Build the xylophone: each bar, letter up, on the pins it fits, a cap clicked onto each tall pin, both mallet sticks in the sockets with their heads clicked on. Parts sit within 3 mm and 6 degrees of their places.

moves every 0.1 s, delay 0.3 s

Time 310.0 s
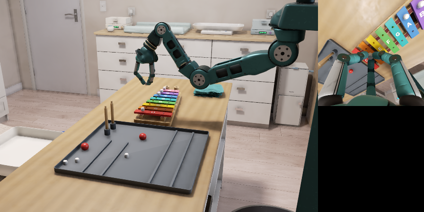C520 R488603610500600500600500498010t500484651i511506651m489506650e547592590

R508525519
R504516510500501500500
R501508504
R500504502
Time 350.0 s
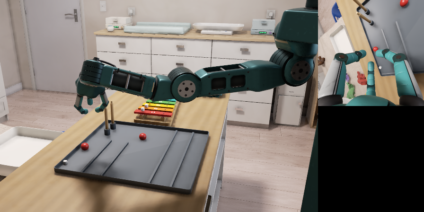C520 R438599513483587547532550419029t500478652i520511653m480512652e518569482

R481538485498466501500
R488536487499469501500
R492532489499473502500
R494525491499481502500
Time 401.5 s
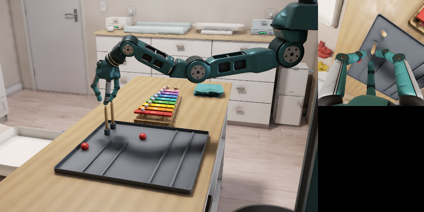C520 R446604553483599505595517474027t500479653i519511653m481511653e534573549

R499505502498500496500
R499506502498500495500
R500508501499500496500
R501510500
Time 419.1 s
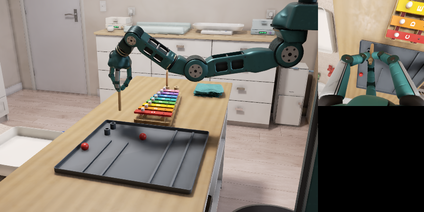C520 R459598581493599509579511440006t500489652i510505652m490506652e535575561

R535498553505516498500
R535500553506516498500
R535501552506515498500
R535500551505515497500
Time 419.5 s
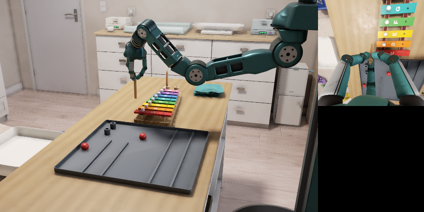C520 R475594603496599516566515426006t500489652i510505652m490506652e538582571

R536500552505515497500
R535500552505515497500
R535500553504514497500
R535501552504513497500
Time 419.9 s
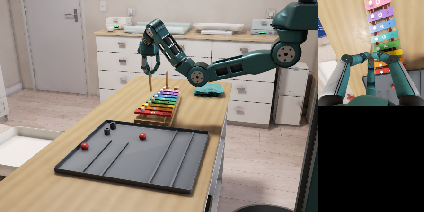C520 R490594626504597524547519414006t500489652i510505652m490506652e542586581

R534504551504512498500
R530509544503510498500
R524512536502508498500
R515513523502505499500
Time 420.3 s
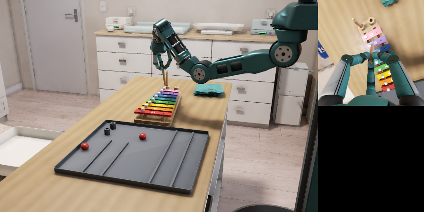C520 R506594649513595528529523407006t500489652i510505652m490506652e548586593

R508511511
R503507504
R501503501
R500501500
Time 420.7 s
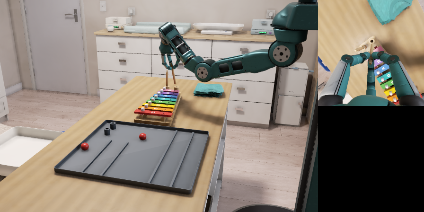C520 R517599665519594529518525405006t500489652i510505652m490506652e553588600

hold
hold
R502502502
R504503504
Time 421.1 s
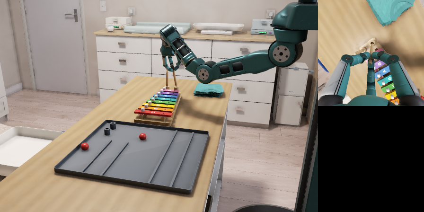C520 R518601666519594529518526405006t500489652i510505652m490506652e554589601

R505503505
R504503505
R501503502
R499503499
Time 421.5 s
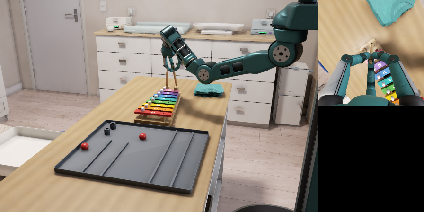C520 R519601667519594530518526405006t500489652i510505652m490506652e555590601

R498503497
R498503497
R498502497
R499502498
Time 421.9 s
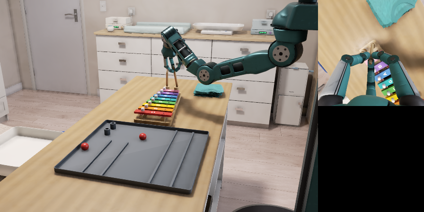C520 R520603668519594529518526405006t500489652i510505652m490506652e555591602

R500501500499500501500
R501500502497500503500
R505499506494500505500
R509499510491500508500
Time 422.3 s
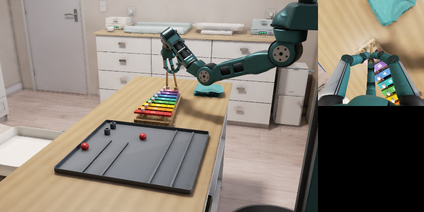C520 R519604667519594529518526405006t500489652i510505652m490506652e555592601

R511499512489500509500
R510500512488500509500
R508502511490500508500
R507504508493500506500
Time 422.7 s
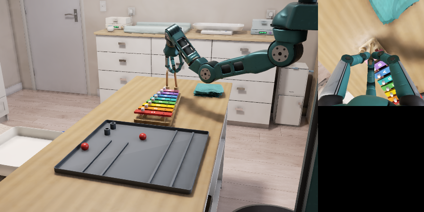C520 R521604669510598520516518403006t500489652i510505652m490506652e558590605

R504503504496500504500
hold
hold
R500503500
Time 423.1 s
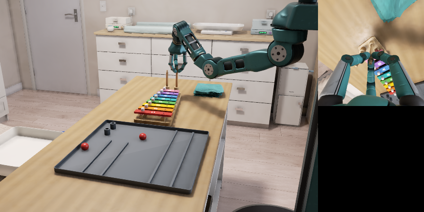C520 R524605673500600507515507401006t500489652i510505652m490506652e563587613

R500508500
R500511500
R500512500
R500509500
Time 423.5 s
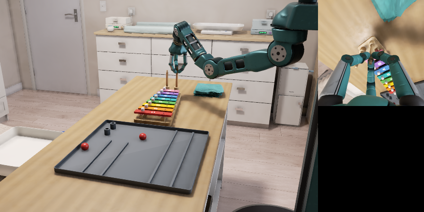C520 R524606673499600506515506401006t500489652i510505652m490506652e564588613

R500506500
R500504500
hold
hold
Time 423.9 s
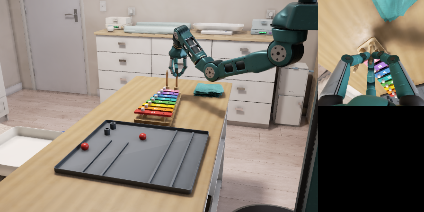C520 R524610673499600506515506401006t500489652i510505652m490506652e565591612

Rt500509495i488493492m511493493
Rt500503499i496497498m504498498
Rt500499500i501500500m499500500
Rt500499500i501501500
Rt500498500i501501500m499501500
Rt500498500i502501500m498501500
R500500500t500495500i505503500m495503500
Rt500495500
Rm497502500
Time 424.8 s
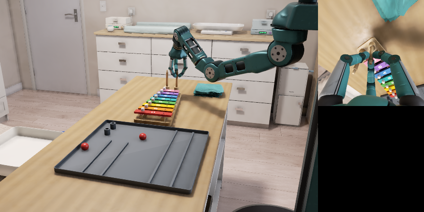C520 R524611673499600506515506401011t500486652i512507653m488507653e565591612

hold
hold
hold
R500490499
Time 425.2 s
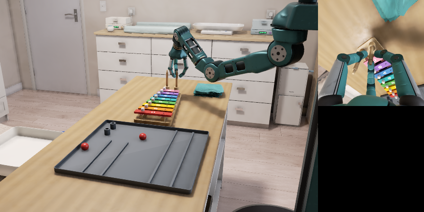C520 R524611673499600506515506401021t500481652i516509653m483510653e565591612

R499480496t500497500i502501500m498501500
R496471487500499500500t500492500i507504500m493504500
R492468474500497499500t500492500i508504500m493504500
R486476457500495499500t500494500
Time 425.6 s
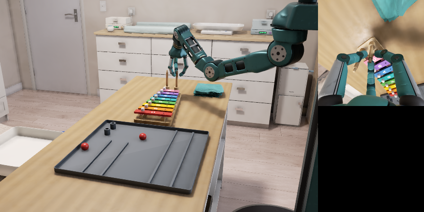C520 R524608673499600506515506401021t500481652i516509653m483510653e565590612

R482487445499494500500
R480495439499493500500
R478498439500492501500
R472498442501491504500
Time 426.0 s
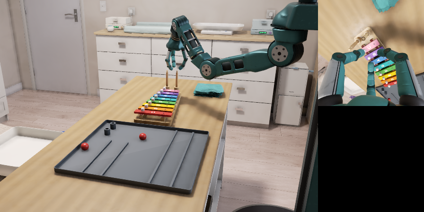C520 R520597659499600506520506402037t500473652i523514653m477513653e560587609

R468497445502491506500
R468500444502491506500
R471504443501491505500
R476510442499491503500
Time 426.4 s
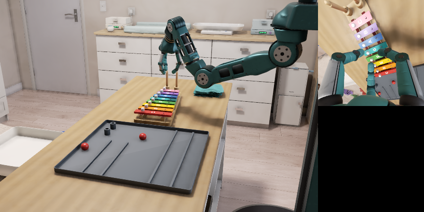C520 R509596634494600508532509406039t500472652i524514653m476514653e552593595

R480516442498491501500
R484520442498491499500
R487523442498491497500
R490526442498492496500
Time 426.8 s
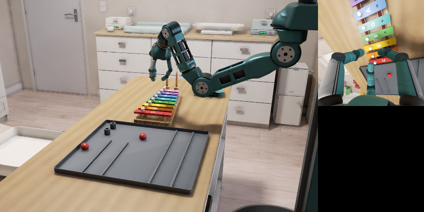C520 R496598609486599507543512411039t500472652i524514653m476514653e547598580

R492526443498492495500
R494527443498491493500
R496527442498491492500
R493526442499492494500
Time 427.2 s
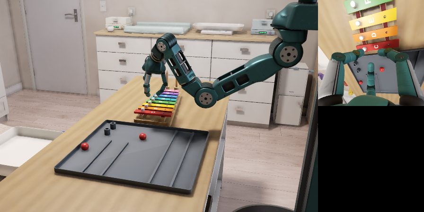C520 R491609584490599503555508417039t500472652i524514653m476514653e547604564

R488525444499493497500
R487523451499494499500
R488519460499496500500
R492514473499498500500
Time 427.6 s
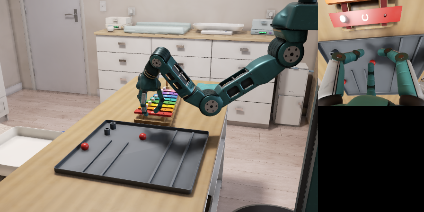C520 R488620559500600501565501424039t500472652i524514653m476514653e549607550

R496510485
R498506494
R499503498
R499501499
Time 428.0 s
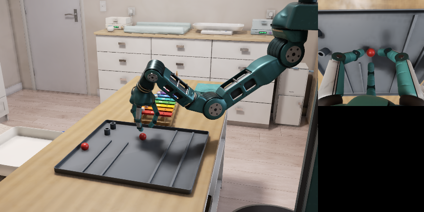C520 R484628543501600500569500428039t500472652i524514653m476514653e550606541

R500500499500499500500
hold
R500500500
hold
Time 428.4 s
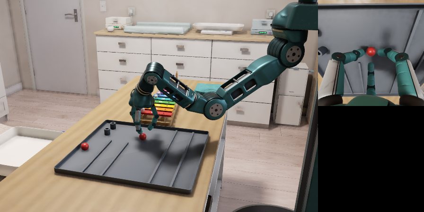C520 R483629542501600500569500428039t500472652i524514653m476514653e550606540

hold
R500503500
R500507500
R500511499
R500512499500500501500
R500512500
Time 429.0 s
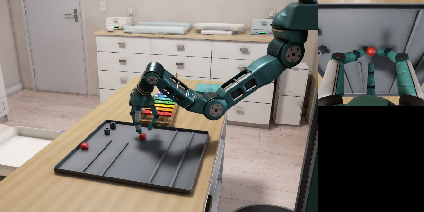C520 R483630542501600500570500428039t500472652i524514653m476514653e550607540

R500511500
R501509500
R500507500
hold
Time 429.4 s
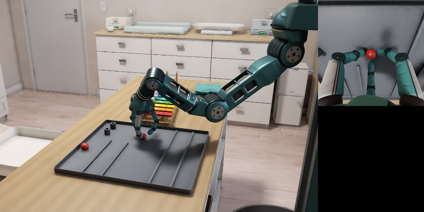C520 R483635542500600500570500428039t500472652i524514653m476514653e552609541

hold
hold
Rt500505500i495497500m505497500
hold
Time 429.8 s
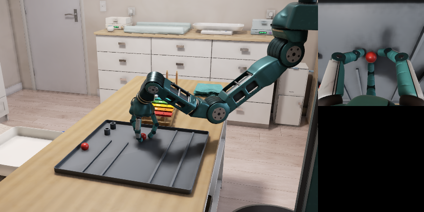C520 R483638542500600500570500428039t500472652i524514653m476514653e553610541

Rt500505500i495497500
Rt500505500i495497500m505497500
Rt500505500i495497500m505497500
Rt500501500i499499500m502499500
Rt500504497i493496496m506496496
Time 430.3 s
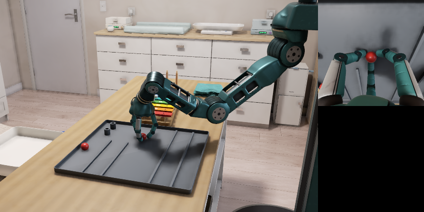C520 R483638542500600500570500428029t500477652i520511653m480511653e553610541

Rt500509495i487492492m512493492
Rt500514494i482490490m517490490
Rt500513495m516491492
hold
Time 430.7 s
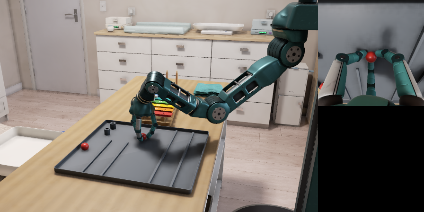C520 R483638542500600500570500428025t500478653i518511653m482510653e553610541

hold
R501493505t500516492i479488487m520488488
R503485512t500528483i466480473m533481474
R505479524500501500500t500537474i457475458m542476459
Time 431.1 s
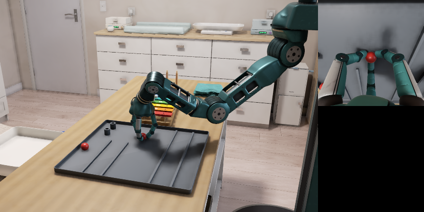C520 R483638542500600500570500428023t500480652i517510652m483510652e553610541

R507477536500503500500t500537474i457475458
R509475547500503499500i457475458
R511475553500504499500
R512475556500504500500
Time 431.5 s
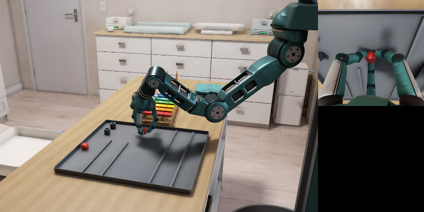C520 R484632547500600500569500428021t500481651i517510652m484509651e552610543

R511474557500504500500
R511474557500505500500
R511475556500505500500
R509474557501505501500
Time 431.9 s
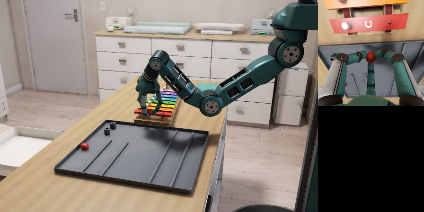C520 R489622569500600500565500424021t500481651i517510652m484509651e550608555

R509474557501505501500
R510475556501505500500
R511475556500505500500
R513476556500505500500
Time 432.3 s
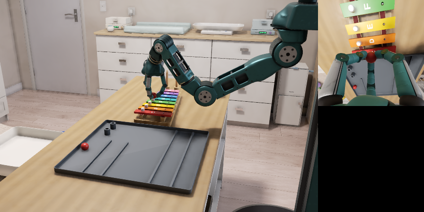C520 R493610594499600500559501420021t500481651i517510652m484509651e547602570

R514478557500505499500
R514481558500505499500
R513485560500505500500
R512491561501505500500
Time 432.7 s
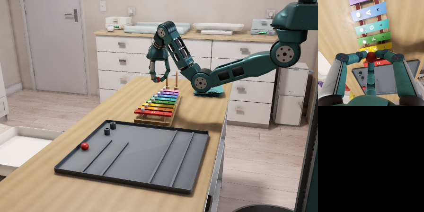C520 R499600618499600500553501415021t500481651i517510652m484509651e547593586

R512496561501505500500
R512500560501504501500
R512503559501504501500
R510508552
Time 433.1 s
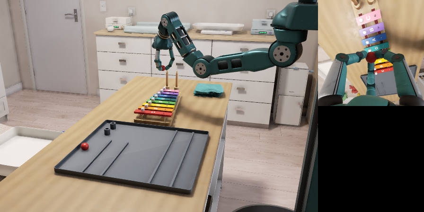C520 R505593644500600500547500412021t500481651i517510652m484509651e551581602

R508513541501502501500
R504514525
R501512512501501500500i457474457m541476461
R499507505
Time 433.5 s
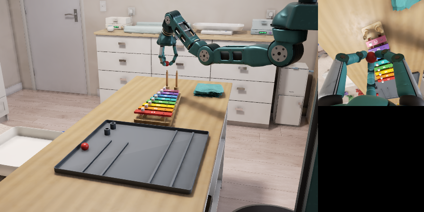C520 R510594669500600499542499409021t500481651i517510652m484509651e558570613

R500503502
R500501501
R500501500
hold
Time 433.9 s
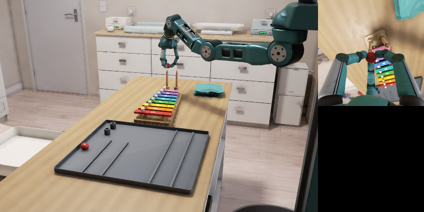C520 R511599676500600500540500408021t500481651i517510652m484509651e560568616

hold
hold
R499503500
R498506501
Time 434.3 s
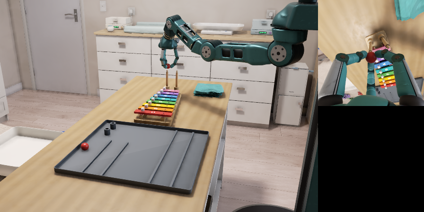C520 R511600677500600500540500408021t500481651i517510652m484509651e560568616

R498507500
R499507500
R500507500
R500506500
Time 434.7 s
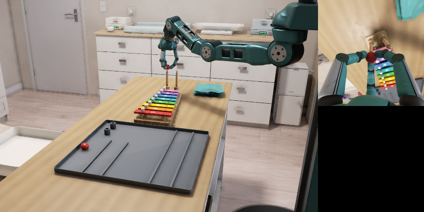C520 R511601677500600500540500408021t500481651i517510652m484509651e560568616

hold
hold
hold
R500504500
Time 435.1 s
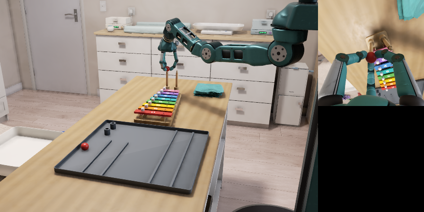C520 R511604677500600501540501408021t500481651i517510651m484509651e560570616

R500507500
R500508500499499500500
R500509499
R500510499t500536474i457474457m541477462
R500510500i457474457m541477462
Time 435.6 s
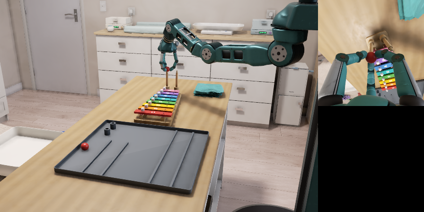C520 R511604677499600501540501409021t500481651i517510651m484509651e560571616

R500508500i457474457m541477462
Ri457474457m541477462
Ri457474457m541477462
R500508500i457474457m541477462
Ri457474457m541477462
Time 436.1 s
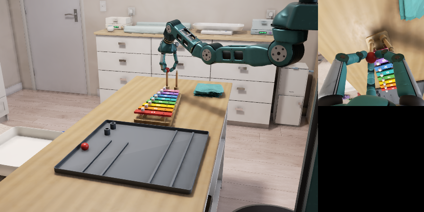C520 R511605677499600501541501409021t500481651i517510651m484509651e560572616

R500506500i457474457m541477462
R500503500i457474457m541477462
R500502500i457474457m541477462
R500501500i457474457m541477462
R500500500i457474457m541477462
Ri457474457m541477462
